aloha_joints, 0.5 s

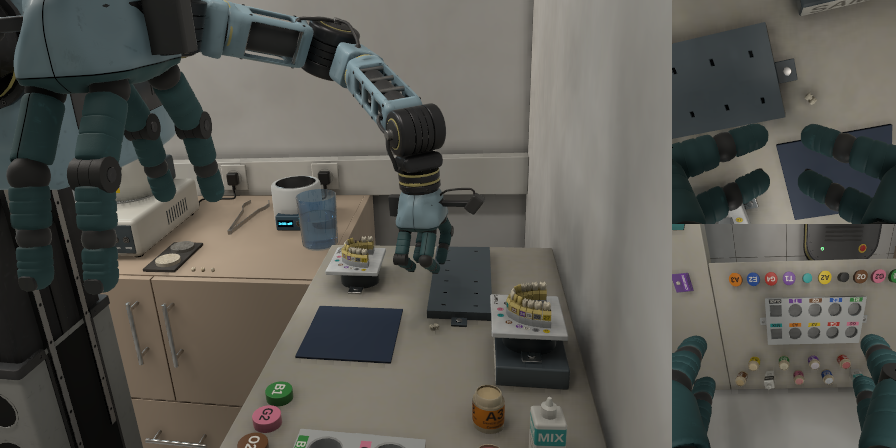R joints 20 107 -2 124 -66 96 122, 341 -360 375, 0 0 -100, 0 100 0, 112, tips 19 -66 131, 19 66 131, -19 66 131, -19 -66 131. L joints 71 46 -97 101 -110 71 -42, 457 178 81, 5 -1 -100, -20 -98 0, 19, tips 19 18 109, 19 -18 109, -19 -18 109, -19 18 109. Torso joints 832. Base. Camera 541 -655 489, -24 90 -36, 97 23 -8
[1.241, 0.797, -1.687, 1.758, -1.917, 1.239, -0.736, 0.17, 0.019, 0.018, 0.109, 0.019, -0.018, 0.109, -0.019, -0.018, 0.109, -0.019, 0.018, 0.109, 0.345, 1.865, -0.031, 2.170, -1.156, 1.672, 2.137, 1.00, 0.019, -0.066, 0.131, 0.019, 0.066, 0.131, -0.019, 0.066, 0.131, -0.019, -0.066, 0.131, 0.832, 0.000, 0.000, 0.000]

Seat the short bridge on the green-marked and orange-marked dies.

[1.256, 0.742, -1.695, 1.703, -1.880, 1.237, -1.015, 0.17, 0.019, 0.018, 0.109, 0.019, -0.017, 0.109, -0.019, -0.017, 0.109, -0.019, 0.017, 0.110, 0.346, 1.865, -0.031, 2.171, -1.155, 1.672, 2.137, 1.00, 0.019, -0.066, 0.131, 0.019, 0.066, 0.131, -0.019, 0.066, 0.131, -0.019, -0.066, 0.131, 0.832, 0.000, 0.000, 0.000]
